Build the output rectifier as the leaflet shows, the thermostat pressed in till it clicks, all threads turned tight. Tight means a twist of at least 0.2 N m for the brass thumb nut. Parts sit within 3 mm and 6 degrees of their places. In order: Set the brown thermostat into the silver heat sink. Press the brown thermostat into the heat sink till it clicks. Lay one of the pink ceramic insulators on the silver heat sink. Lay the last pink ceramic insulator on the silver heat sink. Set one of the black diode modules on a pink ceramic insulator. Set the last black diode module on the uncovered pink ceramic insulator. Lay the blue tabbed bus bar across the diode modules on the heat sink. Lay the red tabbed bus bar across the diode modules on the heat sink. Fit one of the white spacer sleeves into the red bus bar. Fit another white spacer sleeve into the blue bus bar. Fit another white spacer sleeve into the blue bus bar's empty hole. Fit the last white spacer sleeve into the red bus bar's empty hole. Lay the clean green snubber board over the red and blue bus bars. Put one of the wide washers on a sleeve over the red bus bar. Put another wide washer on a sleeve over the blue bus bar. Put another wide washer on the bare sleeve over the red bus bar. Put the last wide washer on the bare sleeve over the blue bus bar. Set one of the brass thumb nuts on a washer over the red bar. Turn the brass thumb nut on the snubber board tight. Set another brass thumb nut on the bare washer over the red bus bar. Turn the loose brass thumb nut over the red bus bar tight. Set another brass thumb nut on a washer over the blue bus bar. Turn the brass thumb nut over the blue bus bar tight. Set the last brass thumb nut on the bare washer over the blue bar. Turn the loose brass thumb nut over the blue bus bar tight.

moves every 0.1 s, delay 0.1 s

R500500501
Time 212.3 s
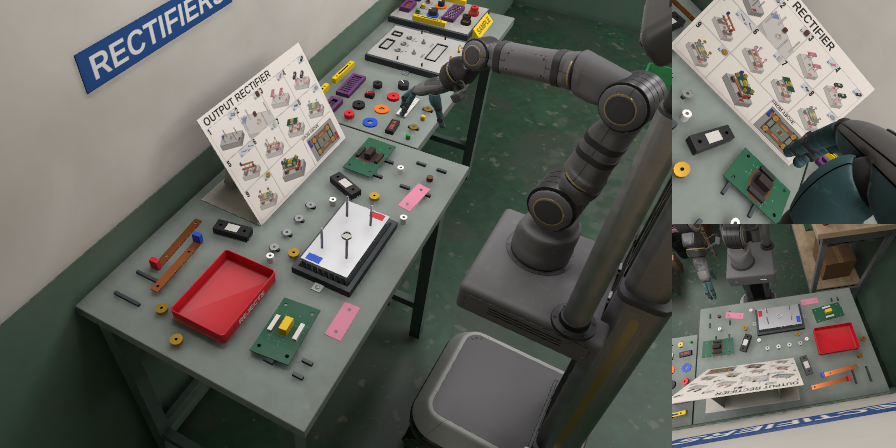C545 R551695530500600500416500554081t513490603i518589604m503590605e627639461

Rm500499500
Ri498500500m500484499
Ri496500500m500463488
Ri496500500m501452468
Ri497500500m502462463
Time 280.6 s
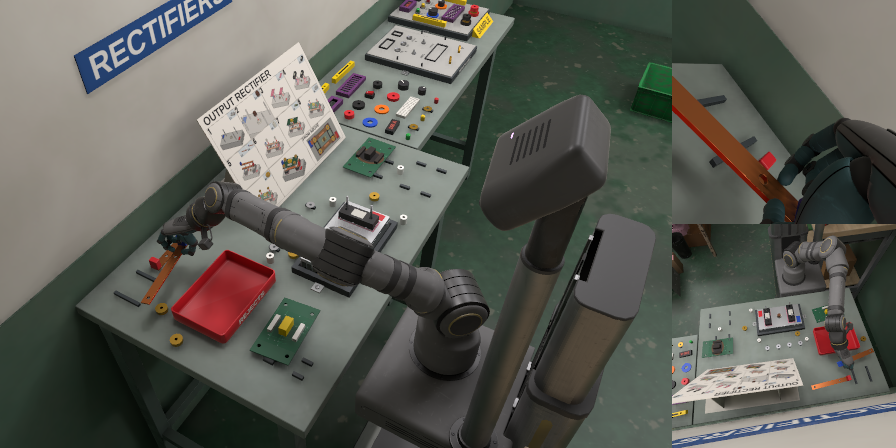C545 R414740467488599497403489521008t514525590i516551592m505538553e502685414

R539480488497462498500e510486512
R539481487497462498500e508490514
R539482487498461498500e504495512
R539484487498461498500
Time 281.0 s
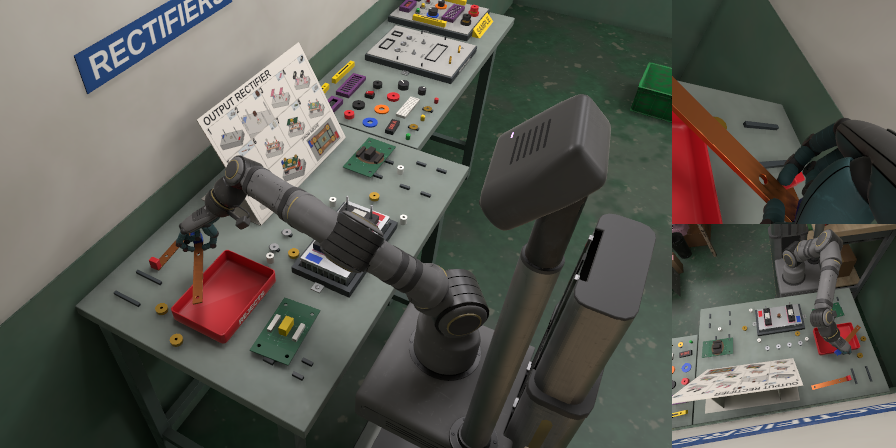C545 R427733462493599491403491478008t514525590i516551592m505538553e506679417

R539486487498461497500
R540487487498462497500
R540488486499462496500
R540488486500462496500
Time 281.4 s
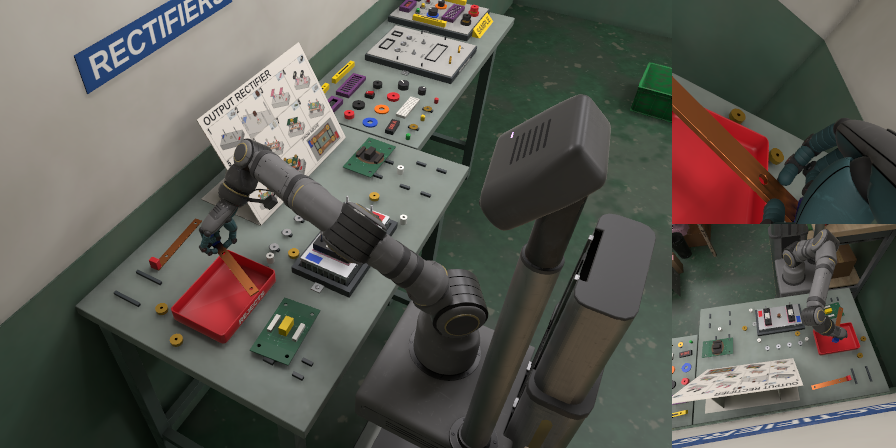C545 R440728457500599488422492437008t514525590i516551592m505538553e508678421

R539489486500462496500
R539490485500462496500
R539491485500461496500
R539492484500461497500
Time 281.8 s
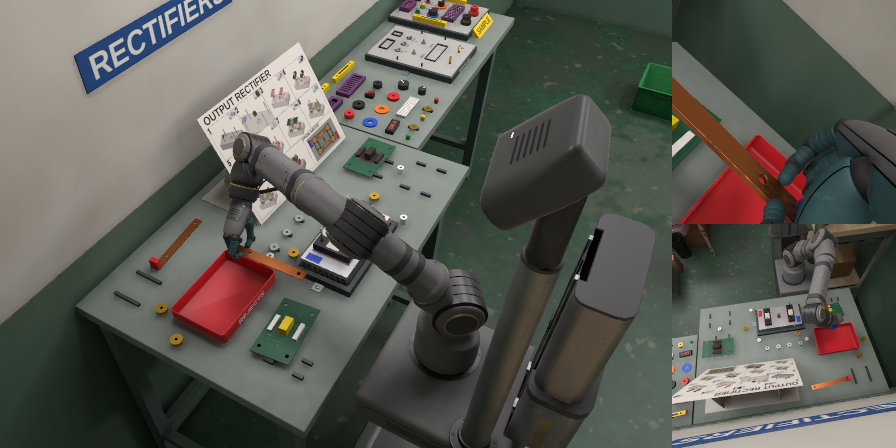C545 R454725452509599490457495410008t514525590i516551592m505538553e509677422

R539492485501461497500e509491493
R539493485501462497500e516484493
R540493484502462497500e522480494
R540494484502462497500e524479492
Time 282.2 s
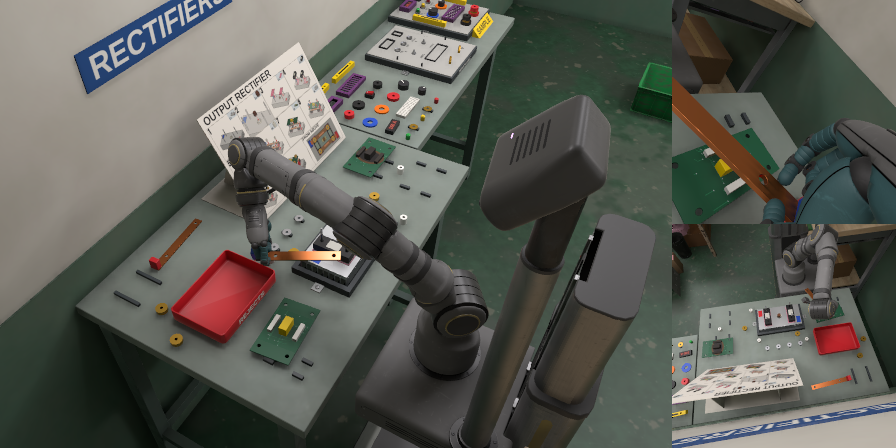C545 R467723446514599497500497400007t514525590i516551592m505538553e512674420

R540495484503461497500
R540496484503461497500e525483482
R538497485503462498500e527484481
R527501489503462498500e520489485
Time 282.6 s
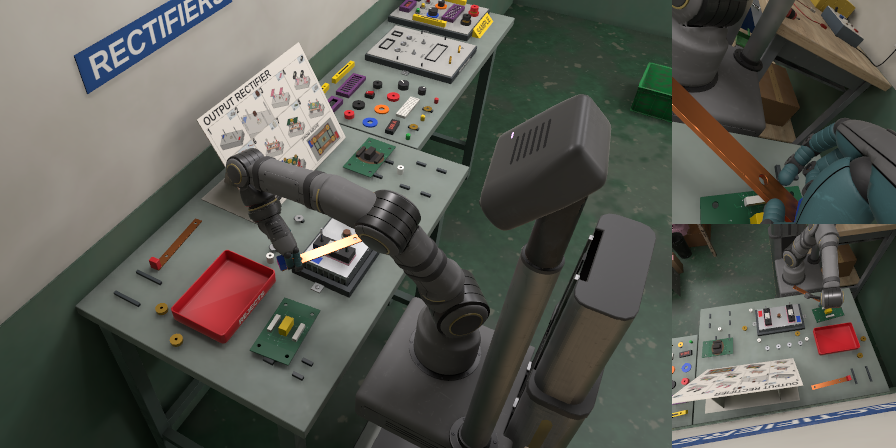C545 R480721441515599507544499410007t514525590i516551592m505538553e521667416

R512505494503463499500
R492508501503463499500
R479507506503467499500t501504498e483510495
R480505506502477499500e484510499
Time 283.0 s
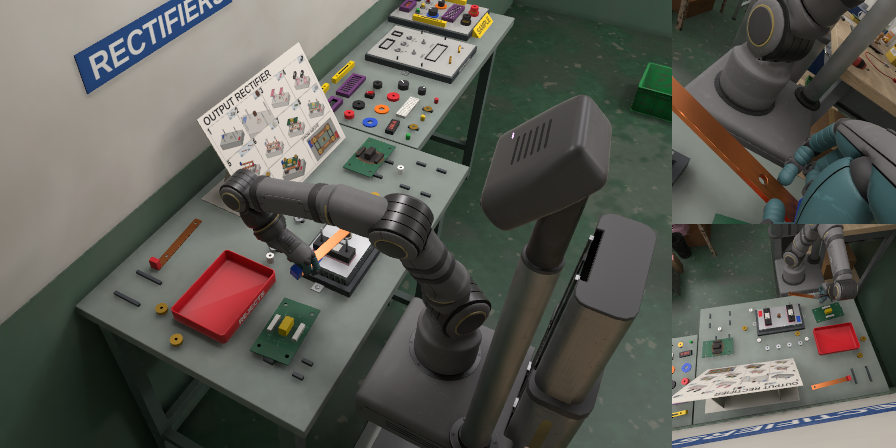C545 R483723439511598516578501438007t514525590i516551592m505538553e525664411

hold
R497500502500496500500
hold
hold
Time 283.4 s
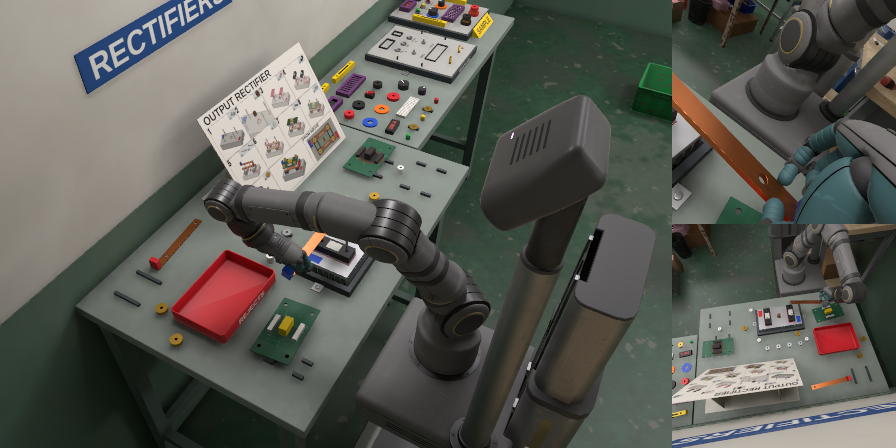C545 R479724440509598519587501450007t515524590i516551592m505537553e521667411

B500499500
B502491500
B504477500
B507461500
B508450500
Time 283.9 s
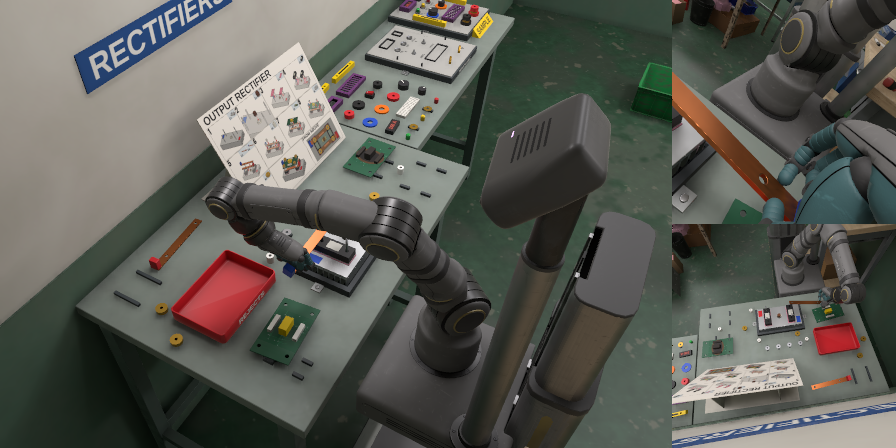C545 R480724442509598519587502450007t515525590i516551592m505537553e522667415

B509445500
B509447499
B508455499
B506469500
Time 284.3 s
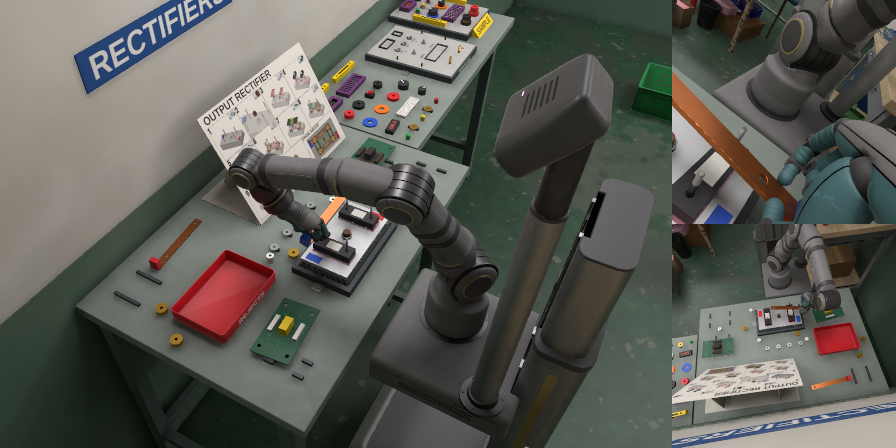C545 R488724465509598518587502450007t515525590i516551592m505537553e530667435

B503485500
hold
R499499498501500500500
R500499500
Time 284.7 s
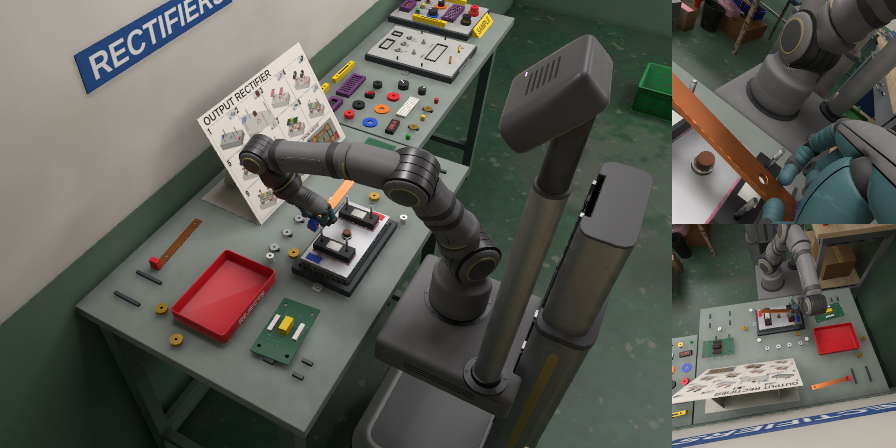C545 R491724473509598518587502450007t515525590i516551592m505537553e533667444

hold
hold
hold
R500501500496500501500e502498508
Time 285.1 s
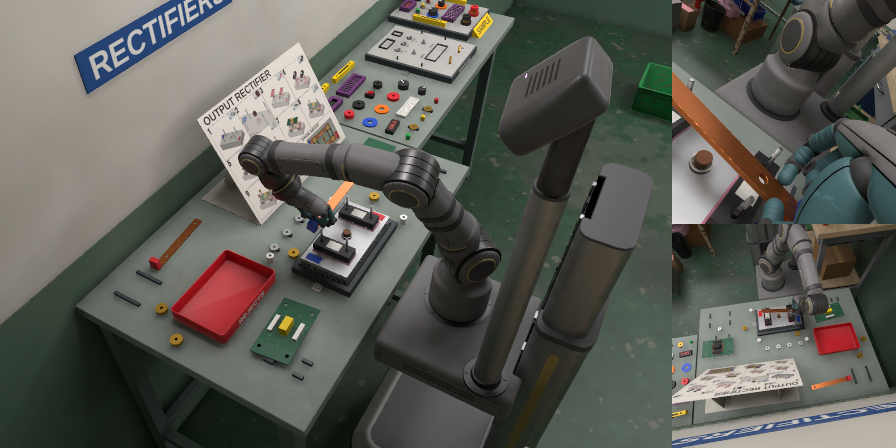C545 R491724473509598519587502450007t515525590i516551592m505537553e533667443

R500503500492499502500e504496515
R500503499492499502500
hold
R501500499498500501500
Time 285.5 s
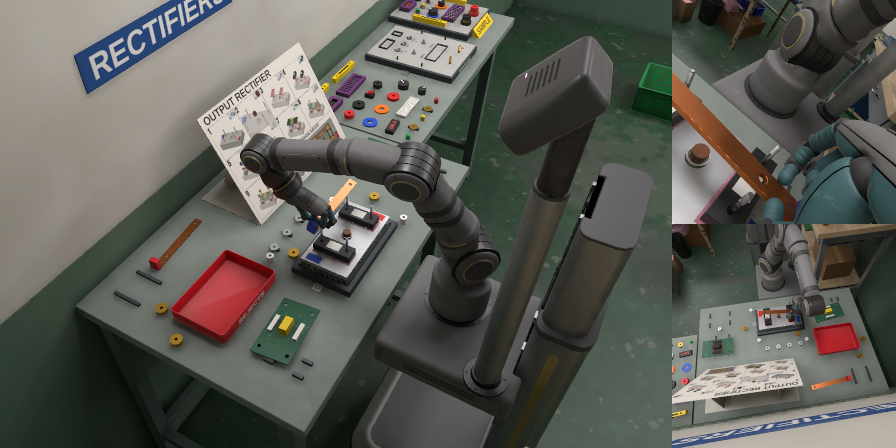C545 R491725472507599513587500451007t515525590i516551592m505537553e534666447

hold
R501499501
hold
hold
R500499500500500499500
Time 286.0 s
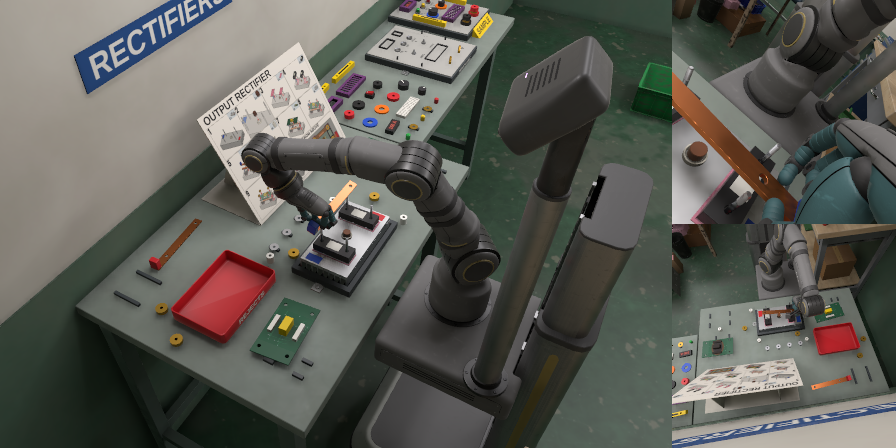C545 R491725472506599511587500451007t515525590i516551592m505537553e534666447

hold
hold
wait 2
R501499500500499500500
hold
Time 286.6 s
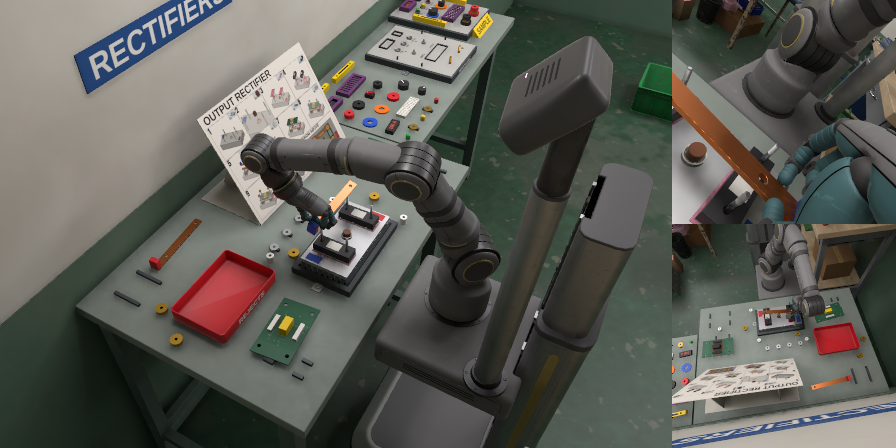C545 R491725472507599511587499451007t515525590i516551592m505537553e534666447

hold
R500500500
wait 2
R500499502500501500500
R500499502500503500500
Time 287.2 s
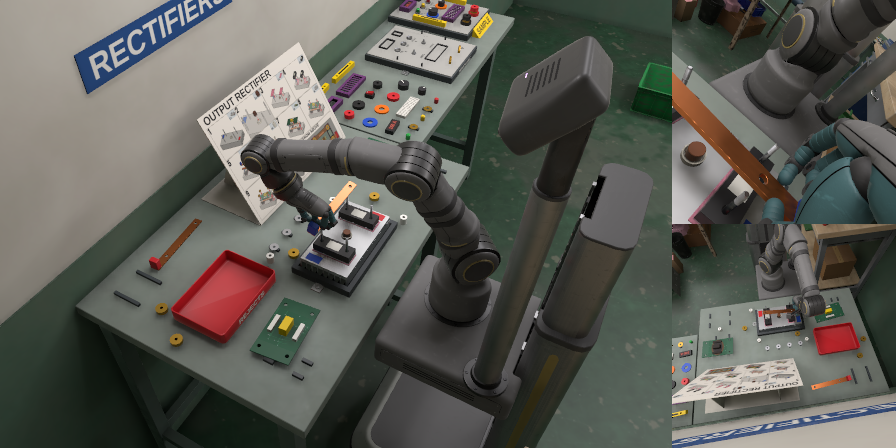C545 R491725471507599511587499451007t515525590i516551592m505537553e534666447

R499499502500504500500
hold
hold
hold
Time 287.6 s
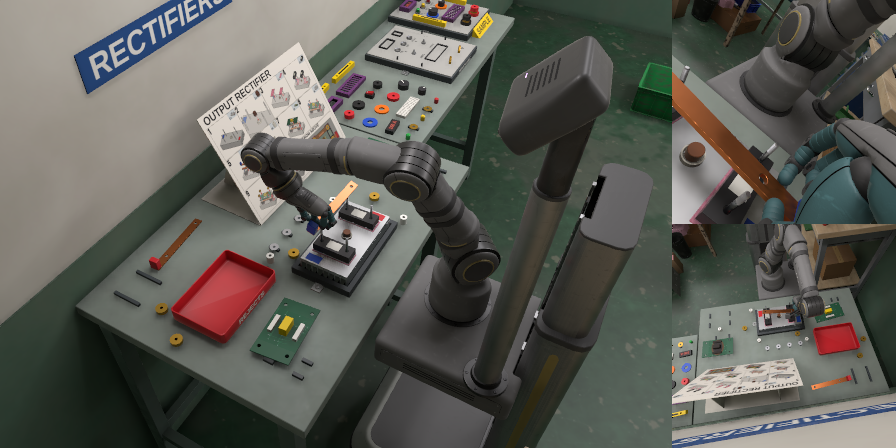C545 R491725472507599511586499448007t515525590i516551592m505537553e534666447

R501499501500499500500
R501499501500498500500
R501499501500497500500
hold
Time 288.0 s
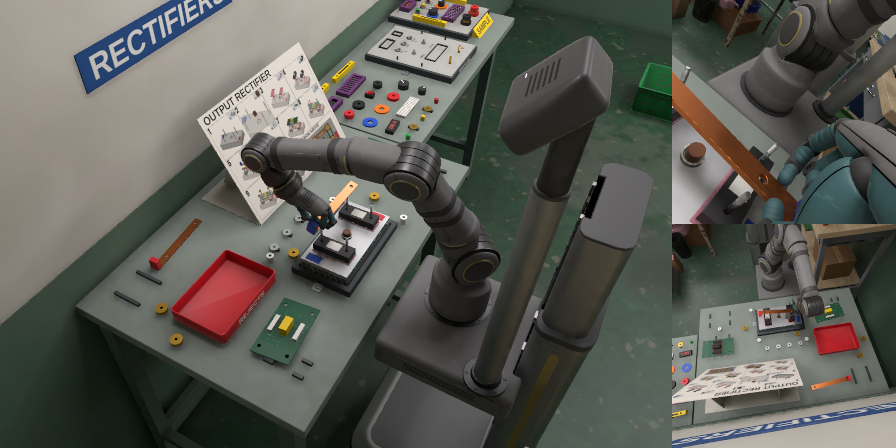C545 R491725472507599511586499449007t515525590i516551592m505537553e534666447

hold
hold
R500500500
R500500500499501499500
R500500499
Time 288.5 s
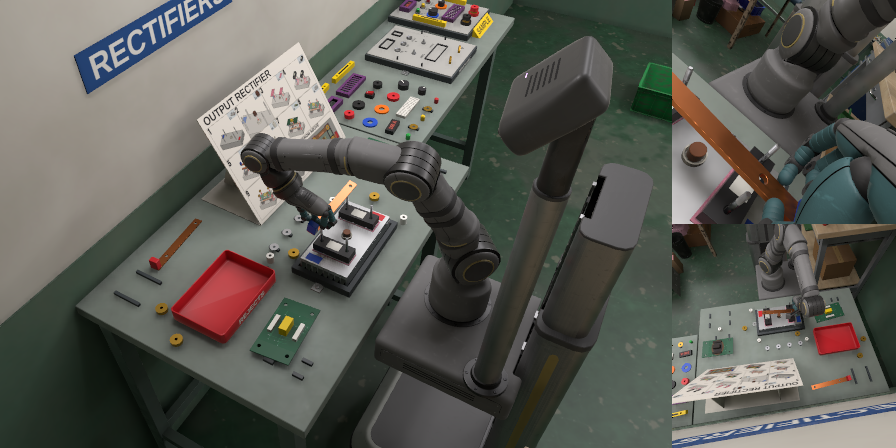C545 R491725472507599511587499451007t515525590i516551592m505537553e534666447

R500499500499501499500
R501499500
hold
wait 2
R500500500499500499500
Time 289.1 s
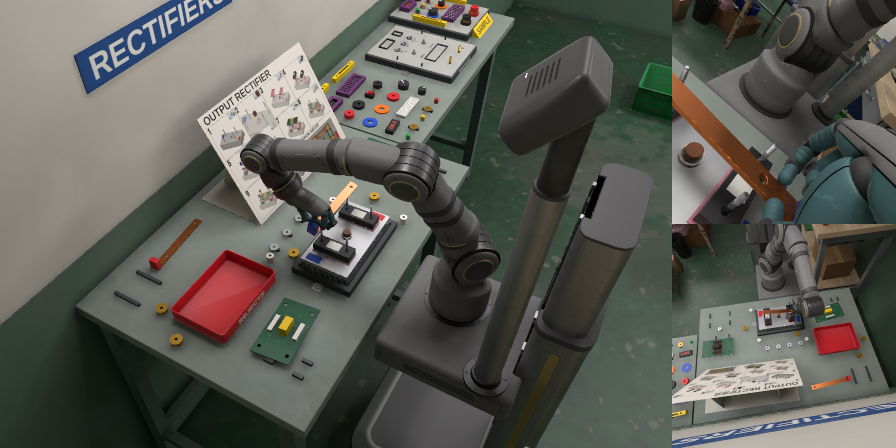C545 R491725471508599510586498450007t515525590i516551592m505537553e533666447

hold
hold
R500499500
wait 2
R500499500
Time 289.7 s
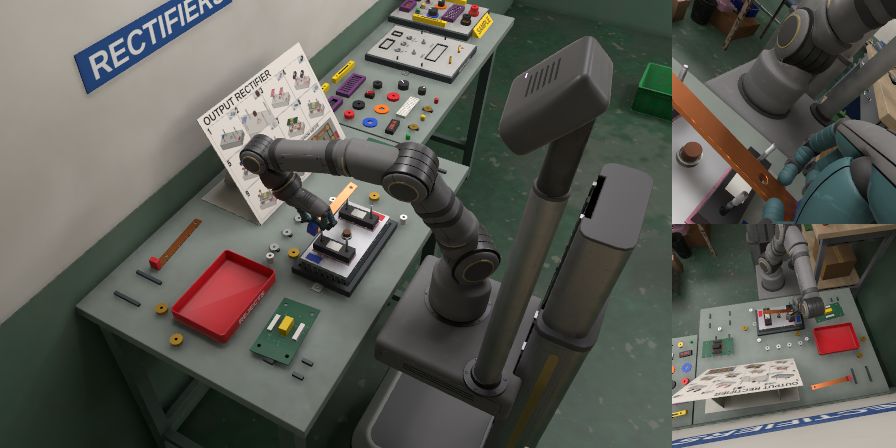C545 R491726471509599509586497450007t515525590i516551592m505537553e533667447

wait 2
R501500500500500499500
hold
R500501500
R500500500
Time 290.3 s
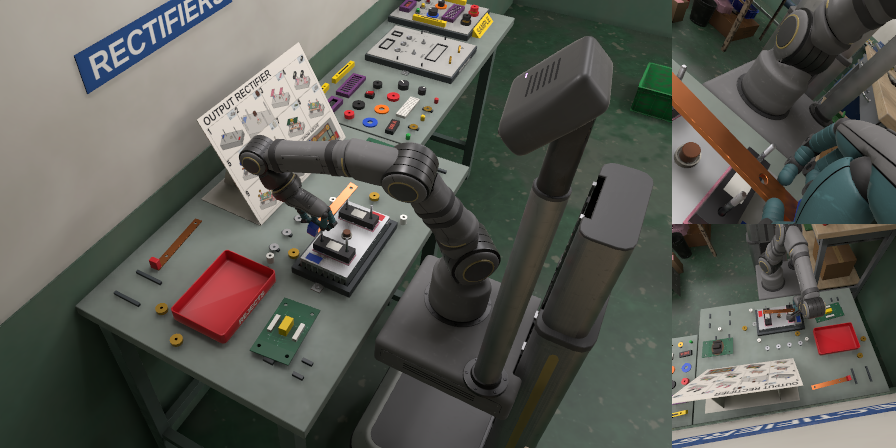C545 R491726471510599509586496450007t515525590i516551592m505537553e533667447

hold
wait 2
R500500501499500500500
hold
hold
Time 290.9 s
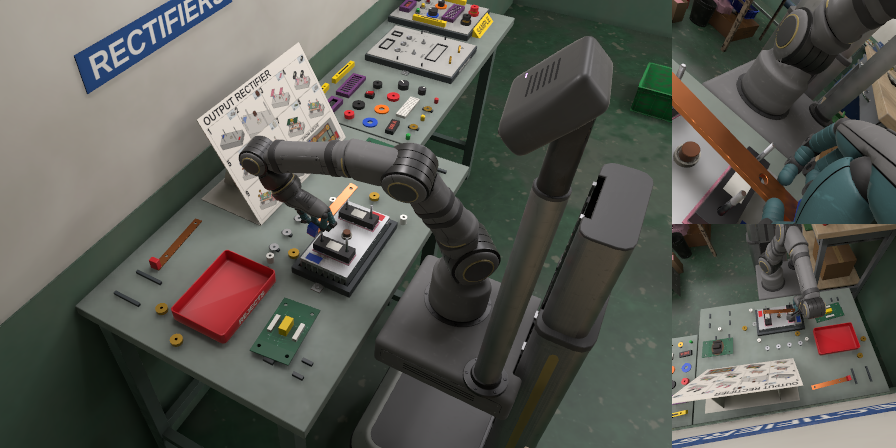C545 R491726471510599509586496450007t515525590i516551592m505537553e533667447

hold
R501500500500501499500
R501501499
hold
R500501500
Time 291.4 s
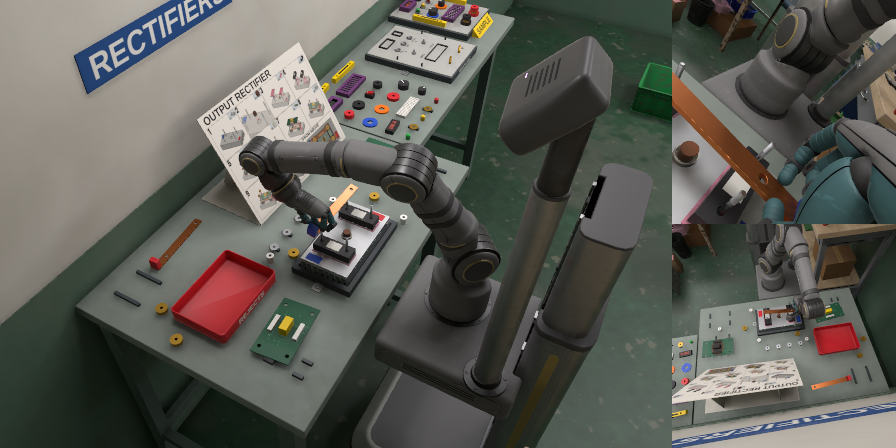C545 R491726470510599508586495449007t515525590i516551592m505537553e532667447

hold
hold
hold
R510488498499499500500
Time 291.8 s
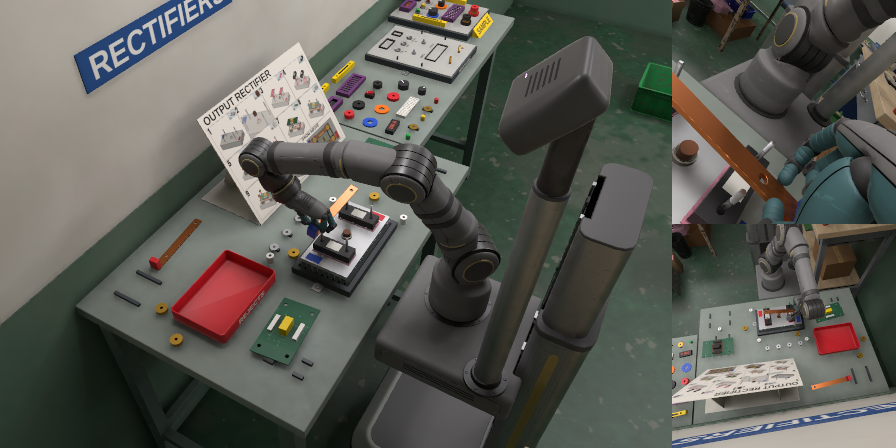C545 R491727470510599508586495449007t515525590i516551592m505537553e532667447

R520478493
R531477483498499500500
R536485473497499500500e542481495
R536496463497499500500e542484494
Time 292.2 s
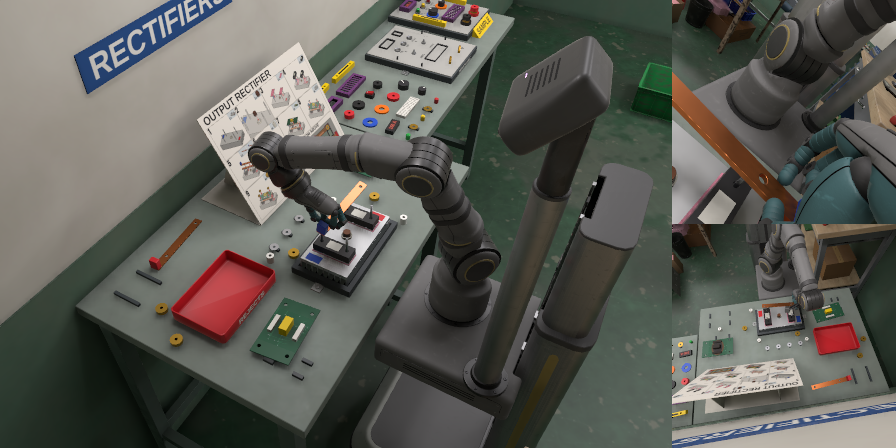C545 R498721466510599506586494450007t515525590i516551592m505537553e538663446

R533504457497499500500e538487496
R527511453497499500500e531491498
R521516451497499499500e523494499
R515522451497499499500e513497498
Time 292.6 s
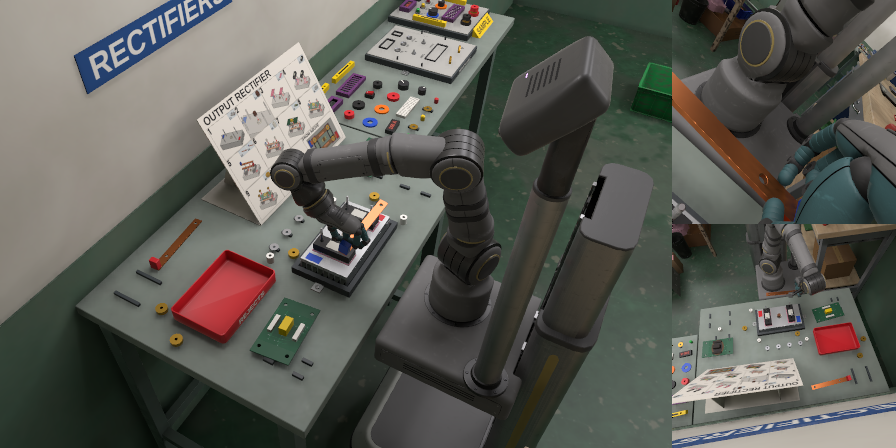C545 R508723451509600503587494452007t515525590i516551592m505537553e552658445

R510526452497499500500e504500492
R504531455497499500500
R499535459497499500500
R491540465
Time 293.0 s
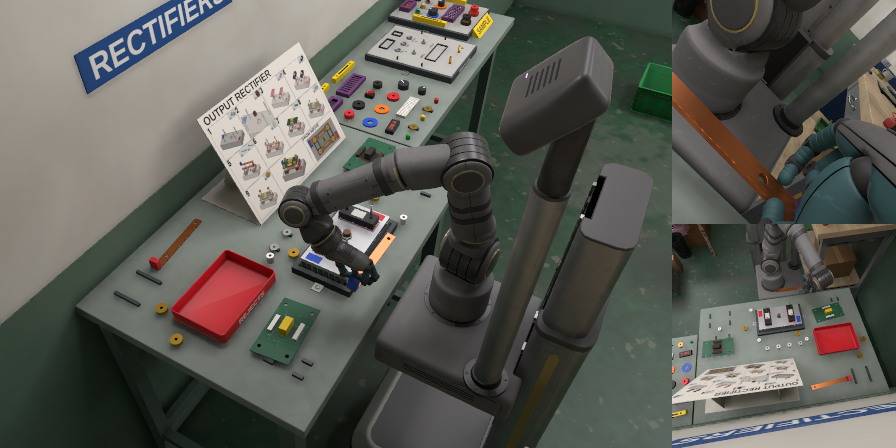C545 R511732435510600500588491453007t515525590i516551592m505537553e555658442

R485543472498500500500
R480543481498500501500
R479540490498500501500
R484533497t500504499i501492495
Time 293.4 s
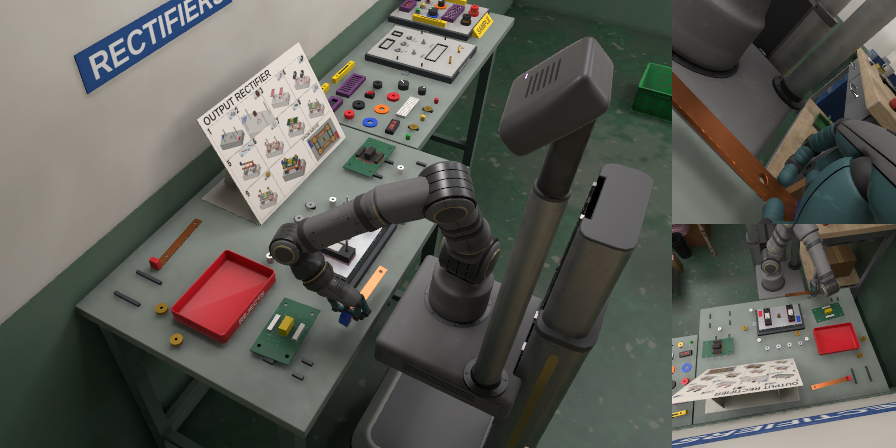C545 R506747425510599498588490454007t515525590i516551592m505537553e546663430

R492525500
R498517501
R500511501
R500506501
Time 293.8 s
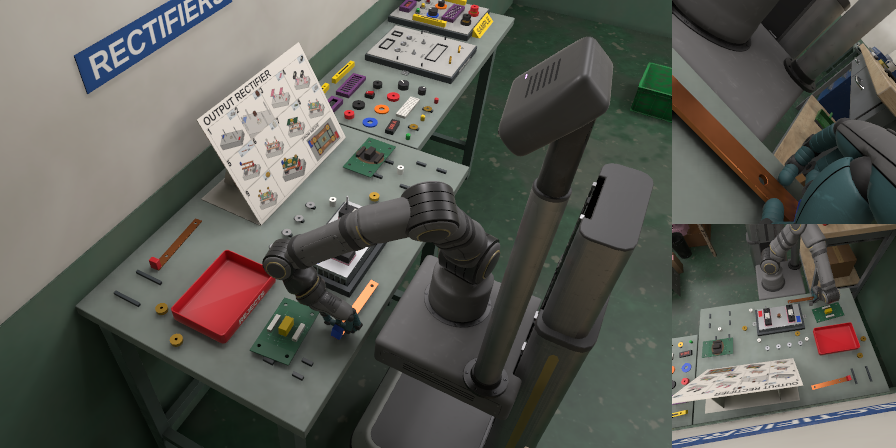C545 R503755425510600497588490454008t515524591i516551592m505537553e539669424

hold
hold
hold
R500500501
R500502501
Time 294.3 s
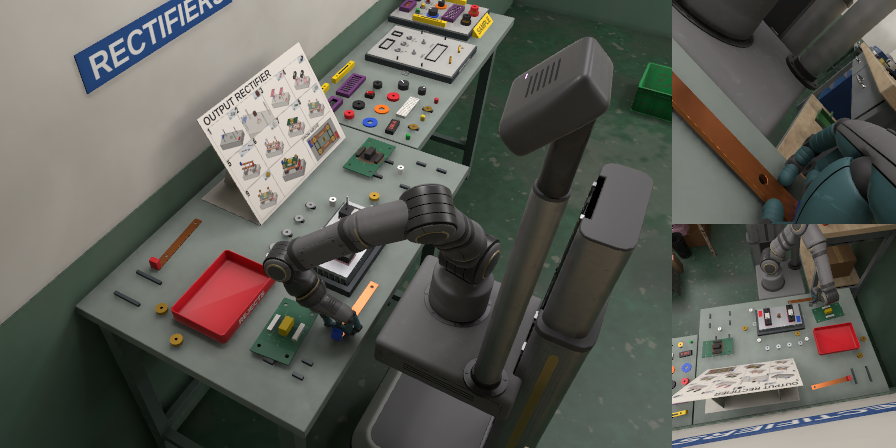C545 R503757425509600497588491454008t515524591i516551592m505537553e538669424

hold
hold
hold
hold
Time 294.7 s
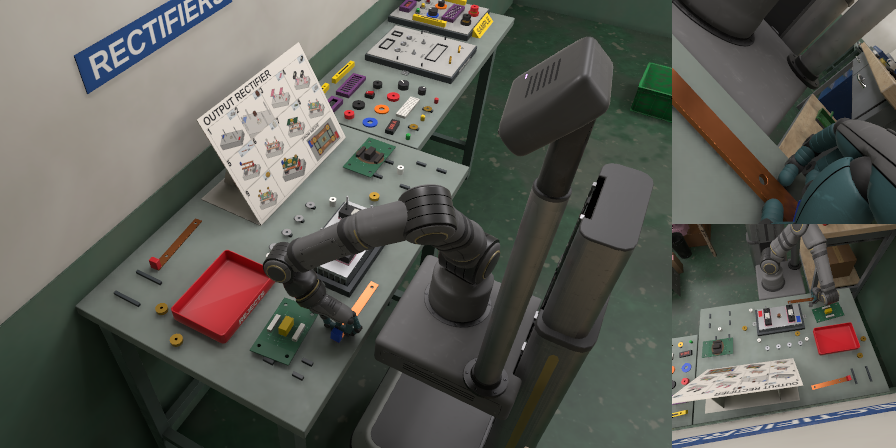C545 R503757425509600497588491454008t515524591i516551592m505537553e538670423

R500499501499499500500t500502499i500496498
Rt500501500i500499500
Rt500499500i500501500
Rt500498500i500502500
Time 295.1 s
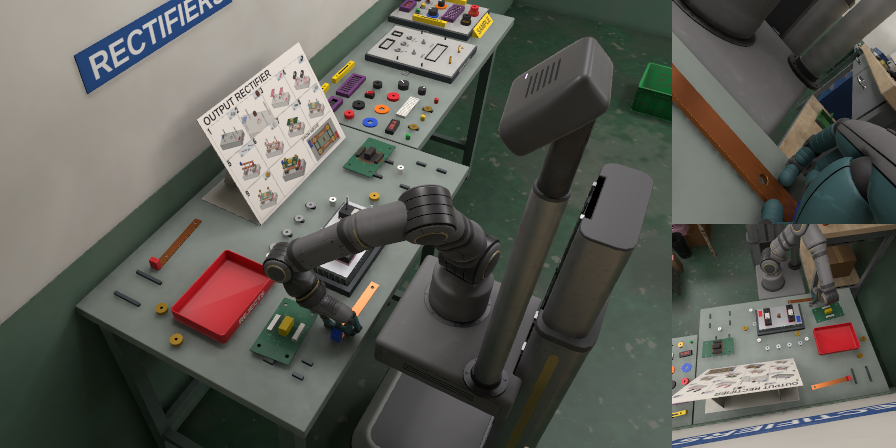C545 R503757425509600497589490455008t515524591i515551592m505537553e538670423

Rt500497500i500503500
Rt500497500i500504500
Rt499495499i499507499m500499504
Rt499498499m500499506
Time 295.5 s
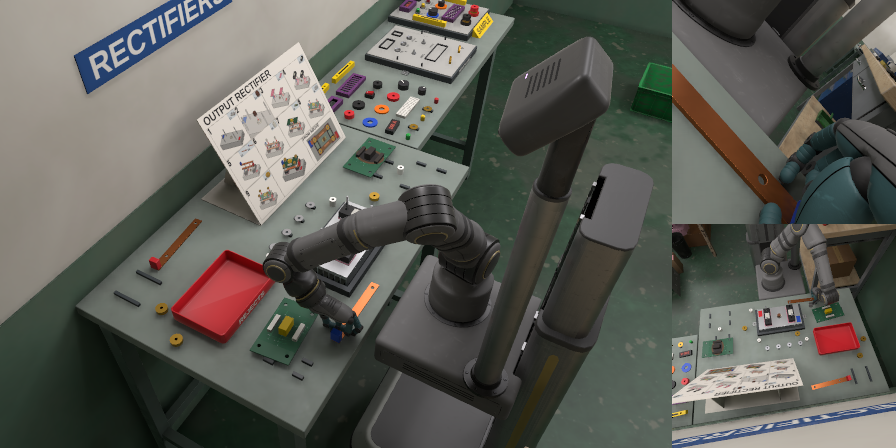C545 R503757425509600497589490455013t515521591i515555592m505537553e538670423

Rm500499506
Rm500500505
R500487501500502501500m500500504
R501463501501504502500
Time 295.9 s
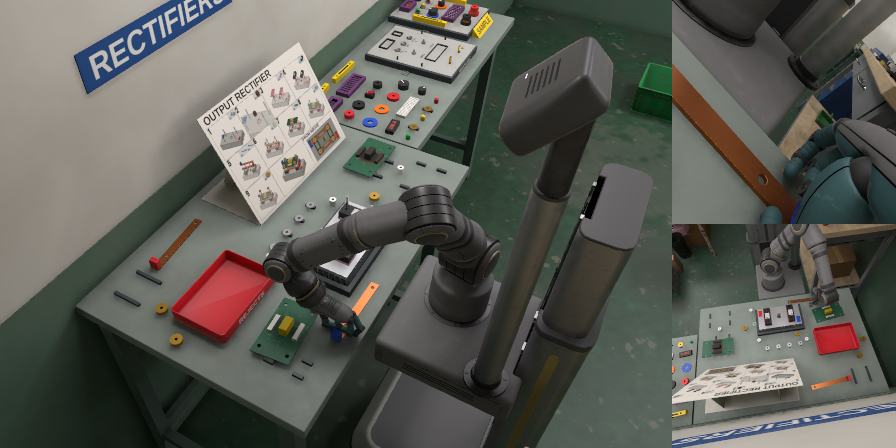C545 R503757425509600497589490455017t514519590i514560591m505536560e538670423

R503439500501506504500
R506422499502507505500e544469543
R509420498502508505500
R513426497502508505500
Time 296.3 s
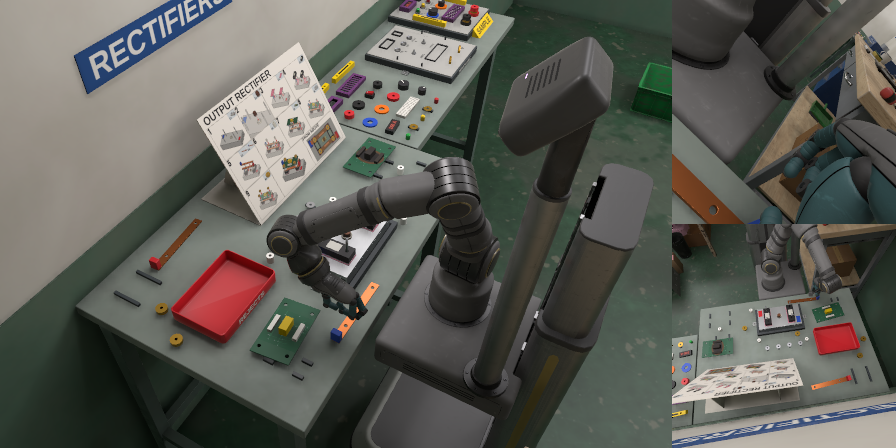C545 R504741424505600498586495450017t514519590i514560591m505536562e548662431

R513445498501507503500
R509469499
R504488500500502500500
hold
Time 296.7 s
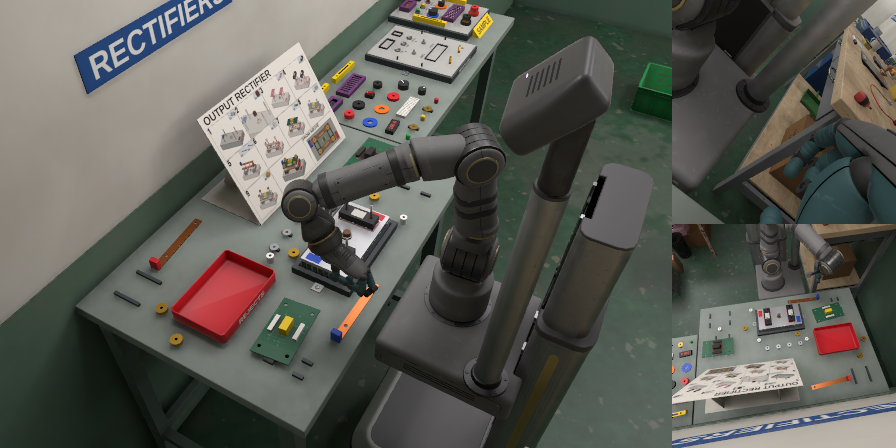C545 R508720423500600500582500442017t514519590i514560591m505536562e560657447

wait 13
R500500501
hold
hold
hold
hold
hold
hold
hold
hold
hold
hold
R500499501
hold
hold
hold
hold
hold
hold
hold
hold
hold
hold
hold
R500500501500500501500
hold
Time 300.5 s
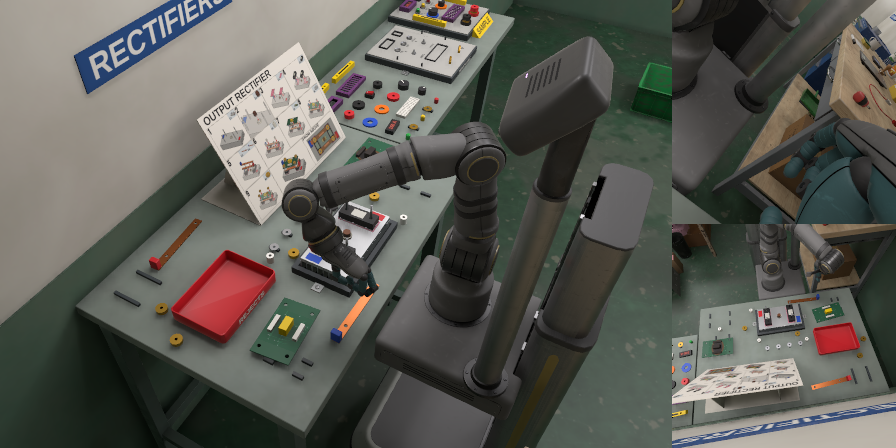C545 R508719423500600500582500442017t514519590i514560591m505536562e560657448

R499500501499500501500
R499500502498500501500
R498500502498499502500
R498501502498499502500
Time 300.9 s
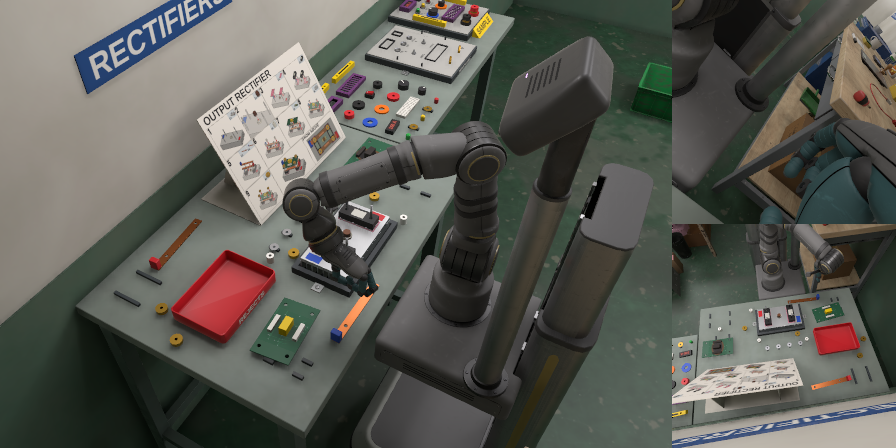C545 R508720423499600499582500442017t514519590i514560591m505536562e560657448

R497502502497499502500e499500506
R497504502e498500508
R497505502497499501500e497501509
R496507502497499501500e495501507
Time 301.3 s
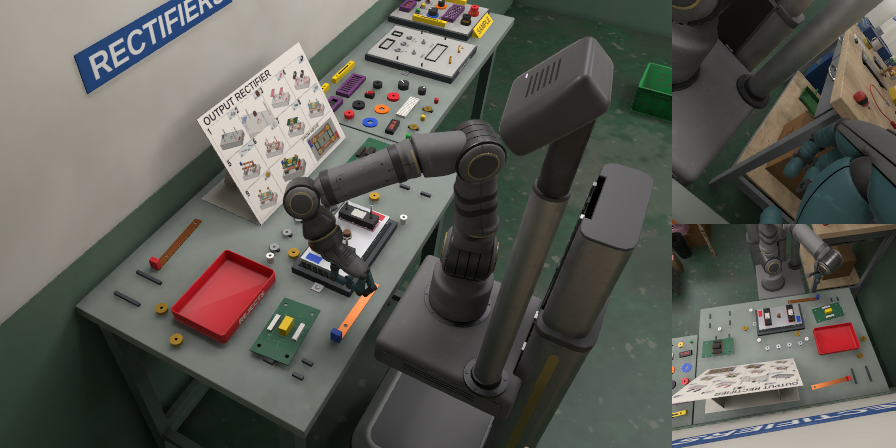C545 R507720423497600496582500443017t514519590i514560591m505536562e560657450

R496508502497499501500e495501506
R495510502497499501500e493501505
R496512502498499500500e492501504
R496513502498499499500e491502503
